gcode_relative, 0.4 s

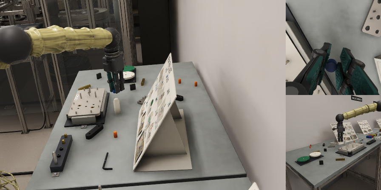R 758 -394 95, 2 0 -100, 34 -94 0, 21. Base. Camera 227 -1653 672, 42 80 -42, 86 -50 -8

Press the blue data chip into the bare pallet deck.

G91 G1 X-72.3 Y31.5 Z25.2 A0.0 B0.0 C0.0 S0.0
